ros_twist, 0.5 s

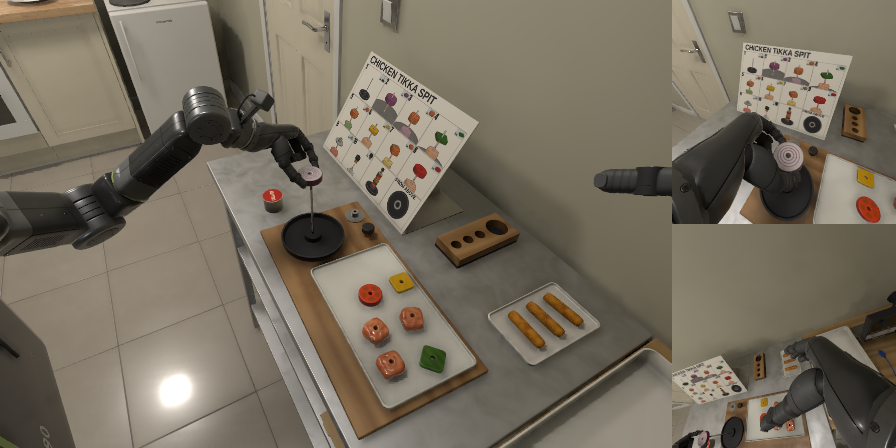R 505 -258 504, 28 77 -57, 81 -51 -29, 96, tips 15 -12 123, 21 106 124, 4 106 125, -13 107 122, -28 104 102. L 543 250 204, 30 -51 -81, -87 -50 0, 30, tips 16 -15 124, 15 -75 126, 6 -45 62, -10 -42 56, -22 -42 51. Camera 189 -271 675, 45 55 -70, 78 -62 2

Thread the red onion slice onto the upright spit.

right_twist: {linear: {x: -0.001, y: 0.000, z: 0.000}, angular: {x: 0.00, y: 0.00, z: 0.00}}
right_gripper: {position: 0.096}
right_thumb: {thumb_x: 0.000, thumb_y: 0.000, thumb_z: 0.000}
right_index: {index_x: 0.000, index_y: 0.000, index_z: 0.000}
right_middle: {middle_x: 0.000, middle_y: 0.000, middle_z: 0.000}
right_ring: {ring_x: 0.000, ring_y: 0.000, ring_z: 0.000}
right_little: {little_x: 0.000, little_y: 0.000, little_z: 0.000}
left_twist: {linear: {x: 0.005, y: 0.001, z: -0.025}, angular: {x: 0.00, y: 0.00, z: 0.00}}
left_gripper: {position: 0.015}
left_thumb: {thumb_x: 0.000, thumb_y: 0.000, thumb_z: 0.000}
left_index: {index_x: 0.000, index_y: 0.000, index_z: 0.000}
left_middle: {middle_x: 0.000, middle_y: 0.000, middle_z: 0.000}
left_ring: {ring_x: 0.000, ring_y: 0.000, ring_z: 0.000}
left_little: {little_x: 0.000, little_y: 0.000, little_z: 0.000}
